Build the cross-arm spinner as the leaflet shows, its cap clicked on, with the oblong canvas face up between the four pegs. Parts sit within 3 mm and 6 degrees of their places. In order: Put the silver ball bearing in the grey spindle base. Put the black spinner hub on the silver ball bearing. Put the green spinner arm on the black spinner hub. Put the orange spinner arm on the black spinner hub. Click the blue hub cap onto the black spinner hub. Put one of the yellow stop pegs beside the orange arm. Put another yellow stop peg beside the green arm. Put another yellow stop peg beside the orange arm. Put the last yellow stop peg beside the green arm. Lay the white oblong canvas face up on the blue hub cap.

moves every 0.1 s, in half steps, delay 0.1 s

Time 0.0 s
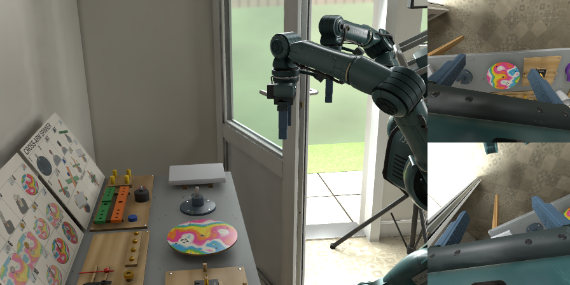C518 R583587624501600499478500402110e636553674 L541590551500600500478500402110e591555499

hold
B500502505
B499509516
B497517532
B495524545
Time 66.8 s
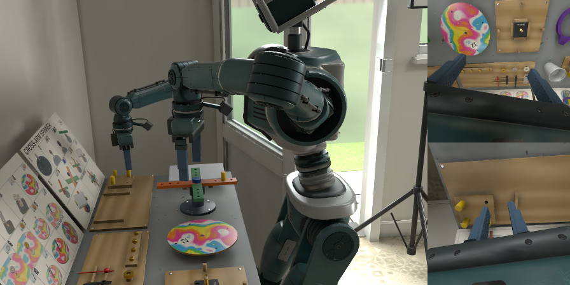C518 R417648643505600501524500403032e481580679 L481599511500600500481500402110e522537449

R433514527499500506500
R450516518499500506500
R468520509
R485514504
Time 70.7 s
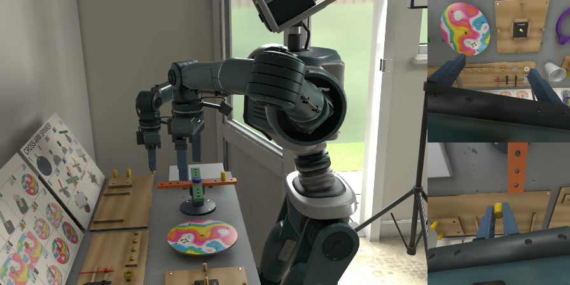C518 R447638610499600500524501403014e479579677 L481599511500600500481500402110e522537449

R579502428e472504459
R579500428e472512451
R577500428e471516444
R574502431
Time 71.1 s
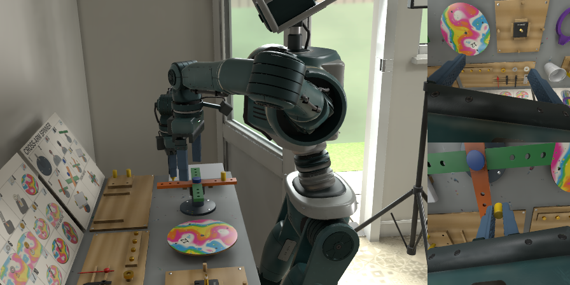C518 R464637594500600501524501403014e474581668 L481599511500600500481500402110e522536449

R567504440
R555506448
R538514466
R522520479
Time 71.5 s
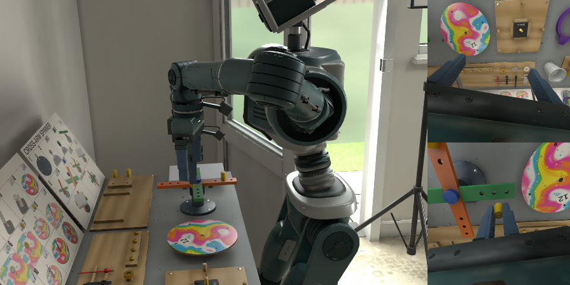C518 R478638581500600500524500403014e468585655 L481599511500600500481500402110e522537449

R510514489
hold
hold
hold
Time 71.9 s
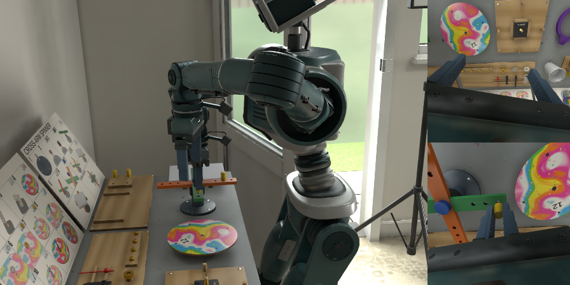C518 R482641578500600500524500403014e468587652 L481599511500600500481500402110e522537449

R498504500
R498508500
R500510500
R500510500
R500510500
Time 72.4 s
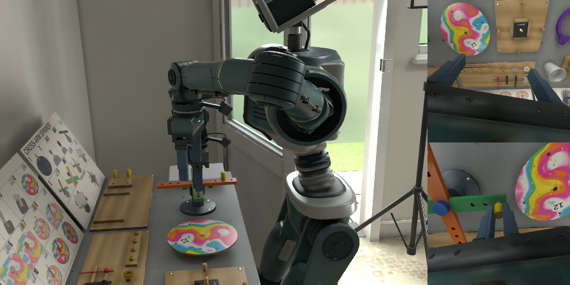C518 R482642578500600500524500403014e468588652 L481599511500600500481500402110e522537449

R500510500
R500510500
R500510500
R500506500
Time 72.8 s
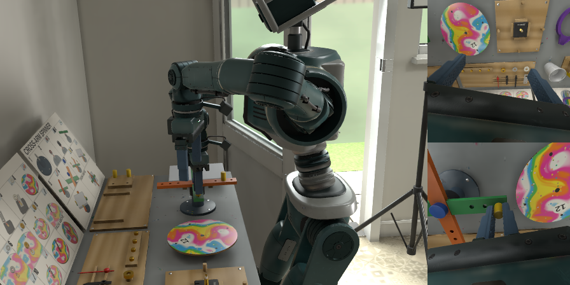C518 R482644578500600500524500403014e469589652 L481599511500600500481500402110e522537449

hold
hold
R500500500500500500513
hold
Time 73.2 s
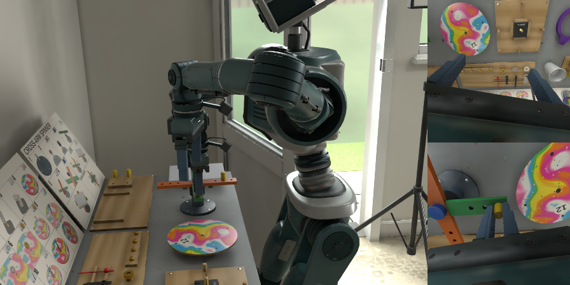C518 R482645578500600500524500403014e469589652 L481599511500600500481500402110e522537449

hold
hold
hold
hold
R500478500
